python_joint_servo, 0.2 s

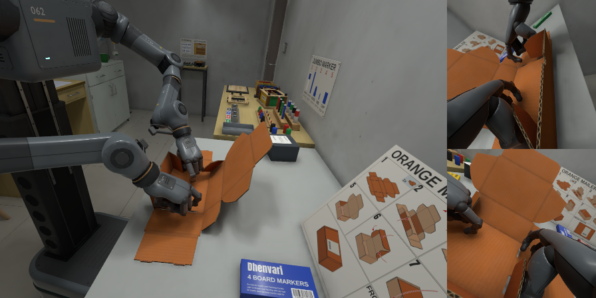R joints 9 41 -35 104 26 -50 37, 550 -182 822, -3 18 -98, 99 16 0, 33, tips 17 12 110, 27 80 112, 6 44 75, -13 40 67. L joints 47 40 -85 100 17 -43 53, 517 -8 807, 8 6 -99, -74 68 -2, 34, tips 17 -12 110, 27 -83 112, 6 -44 75, -13 -40 67. Torso joints 716. Base. Camera 737 -596 1249, -16 87 -47, 97 22 8
right.servo_j([0.161, 0.715, -0.606, 1.820, 0.456, -0.877, 0.653])
right.gripper.move(0.033)
right.move_thumb(0.017, 0.012, 0.110)
right.move_index(0.027, 0.080, 0.112)
right.move_middle(0.006, 0.044, 0.075)
right.move_ring(-0.013, 0.040, 0.067)
left.servo_j([0.821, 0.701, -1.490, 1.739, 0.292, -0.750, 0.931])
left.gripper.move(0.034)
left.move_thumb(0.017, -0.012, 0.110)
left.move_index(0.027, -0.083, 0.112)
left.move_middle(0.006, -0.044, 0.075)
left.move_ring(-0.013, -0.040, 0.067)
torso.move(0.716)
base.move(0.000, 0.000, 0.000)

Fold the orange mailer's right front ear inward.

right.servo_j([0.167, 0.643, -0.649, 1.807, 0.354, -0.905, 0.701])
right.move_middle(0.006, 0.044, 0.076)
right.move_ring(-0.013, 0.040, 0.066)
left.servo_j([0.828, 0.678, -1.505, 1.708, 0.317, -0.761, 0.920])
left.gripper.move(0.038)
left.move_thumb(0.018, -0.011, 0.110)
left.move_index(0.028, -0.090, 0.115)
left.move_middle(0.006, -0.043, 0.075)
left.move_ring(-0.013, -0.041, 0.067)
